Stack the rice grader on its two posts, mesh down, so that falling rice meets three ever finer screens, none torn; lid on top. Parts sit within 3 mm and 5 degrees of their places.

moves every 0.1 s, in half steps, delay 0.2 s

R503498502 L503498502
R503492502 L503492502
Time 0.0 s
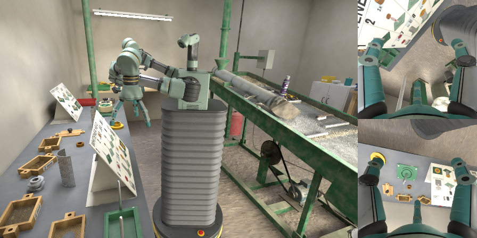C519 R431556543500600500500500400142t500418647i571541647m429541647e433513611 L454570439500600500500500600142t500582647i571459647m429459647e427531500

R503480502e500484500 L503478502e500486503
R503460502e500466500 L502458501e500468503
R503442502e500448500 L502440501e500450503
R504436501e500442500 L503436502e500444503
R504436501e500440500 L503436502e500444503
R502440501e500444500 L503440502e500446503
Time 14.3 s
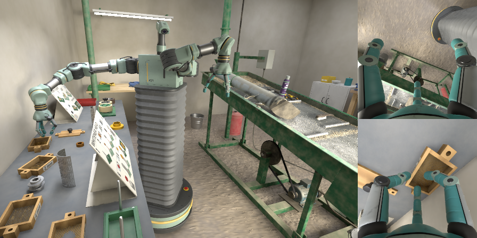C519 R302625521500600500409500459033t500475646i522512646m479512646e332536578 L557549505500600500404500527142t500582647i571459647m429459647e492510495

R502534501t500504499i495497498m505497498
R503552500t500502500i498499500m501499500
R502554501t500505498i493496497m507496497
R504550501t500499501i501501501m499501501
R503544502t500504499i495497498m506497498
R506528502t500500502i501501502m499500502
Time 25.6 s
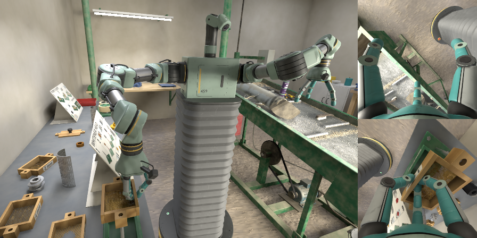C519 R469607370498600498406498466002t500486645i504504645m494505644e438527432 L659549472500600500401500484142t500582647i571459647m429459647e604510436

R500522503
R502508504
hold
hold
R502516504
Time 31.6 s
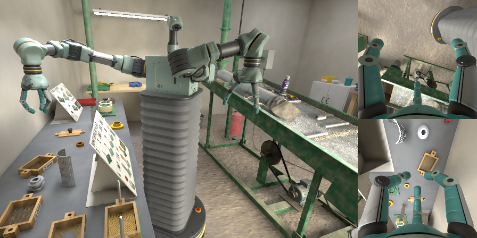C519 R354564448497600500402497518034t500475647i521513646m479513646e360504520 L570550440500600501407500536142t500582647i571459647m429459647e504511437

hold
hold
hold
hold
hold
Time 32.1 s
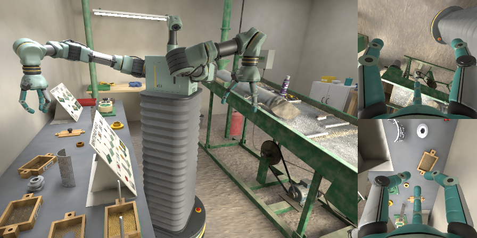C519 R352565449498600499402498519034t500475647i521513646m479513646e360504520 L568549441500600500407500536142t500582647i571459647m429459647e503510438

hold
R493516510500498500500
R485538516500494500500
R473570525501492498500
R465592529500490497500
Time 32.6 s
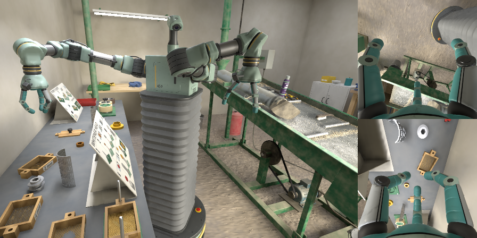C519 R353565449498600500402498518034t500475647i521513646m479513646e360504520 L569549441500600500407500536142t500582647i571459647m429459647e503510438

R461610531500488497500
R461620531498488499500
R467624527500490500500
R473622525500492500500
R480620520500492500500
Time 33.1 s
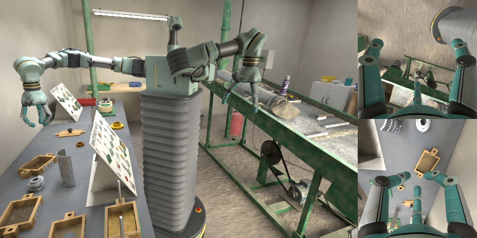C519 R345585454499600500401499511034t500475647i521513646m479513646e356515524 L569549441500600500407500536142t500582647i571459647m429459647e503510438

R485618516
R489616512500496500500
R494610508
R498590506498498499500
R501568506
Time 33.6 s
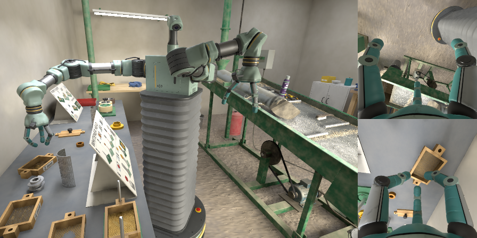C519 R340611458500600500400500506034t500475647i521513646m479513646e355529524 L569549441500600500407500536142t500582647i571459647m429459647e503510438

R502538504
hold
hold
hold
R504514501
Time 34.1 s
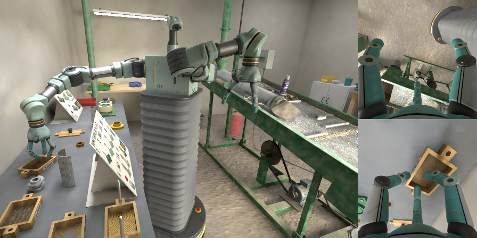C519 R339625458500600500400500505034t500475647i521513646m479513646e357538522 L569549441500600500407500536142t500582647i571459647m429459647e503510438

R503532500t500504499i495497498m505497498
R504548501502500501500t500502500i498499500m501499500
R502552501t500505499i494496498m506496498
R503550502t500499501i502501501m499501501
R503542502499500502500t500505498i495497498m506497498
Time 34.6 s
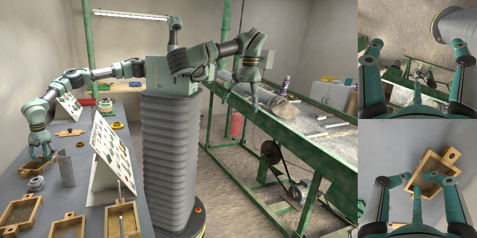C519 R339631458500600500400500505028t500477646i519511646m481511646e358541520 L569549441500600500407500536142t500582647i571459647m429459647e503510438

R504528501t500502500i500500501m501500501
Rt500504500i498499501m502498501
R506502502i499499501m501499501
Rt500503501i497498501m503498501
Rt500504500i496498500m504498500
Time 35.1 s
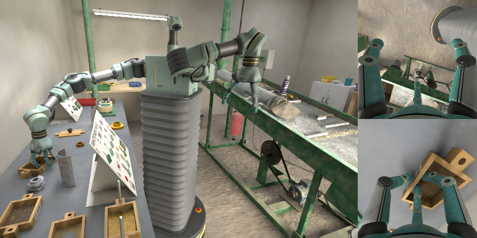C519 R339639458500600500400500505022t500482646i517510646m484509646e360546518 L569549441500600500407500536142t500582647i571459647m429459647e503510438

Rt500504500i496498500m504498500
Rt500505500i496498500m505497500
Rt500499500i496497500m500499500
Ri496497500
Ri495497499m499500499
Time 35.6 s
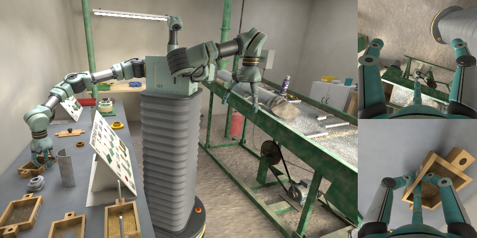C519 R340639458500600500400500505013t500485647i512508647m488507647e360546518 L569549441500600500407500536142t500582647i571459647m429459647e503510438

Rt500503499i497498499m503498499
Rt500514494i486491491m516491491
Rt500523487i477485481m526485481
Rt500527483i473482475m528483476
Ri476482478m523483480
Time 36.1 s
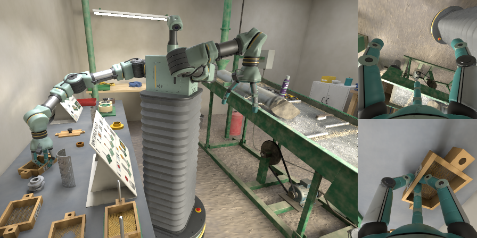C519 R339639458500600500400500505005t500485646i506506645m493506645e360546518 L569549441500600500407500536142t500582647i571459647m429459647e503510438

R502492501m525484478
R503474502
R503446502t500525485i475483477
R503410502
R502380501
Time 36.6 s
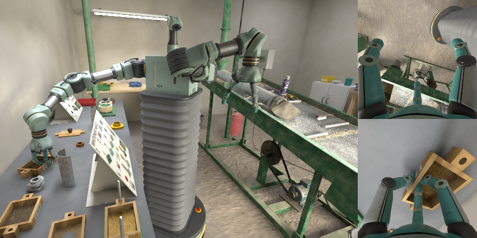C519 R339637458500600500400500505003t500487646i505505644m495505644e360546518 L569549441500600500407500536142t500582647i571459647m429459647e503510438

R503362502
R503354502
R504352501
R504352501
R508354499
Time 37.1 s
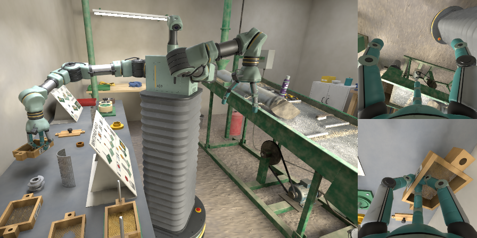C519 R339612458499600499400499505003t500487646i505505644m495506644e355532524 L569549441500600500407500536142t500582647i571459647m429459647e503510438

R513354500
R526358495
R540362490500498500500
R563372480
R581384473502496501500
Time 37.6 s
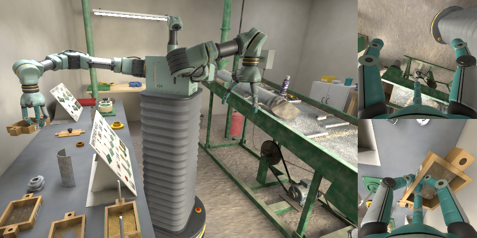C519 R342582458500600499400500505003t500487646i505505644m495506644e354516528 L569549441500600500407500536142t500582647i571459647m429459647e503510438

R602406465502496501500
R617426461502494501500
R628450457500494500500
R634468456500494500500
R637484456500494500500
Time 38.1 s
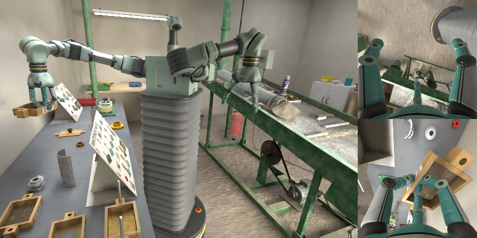C519 R360561451499600500400499502003t500487646i505505644m495506644e359503523 L569549441500600500407500536142t500582647i571459647m429459647e503510438

R638492454
R638496454500494500500
R638498454
R638496454498494499500
R637496456498494499500
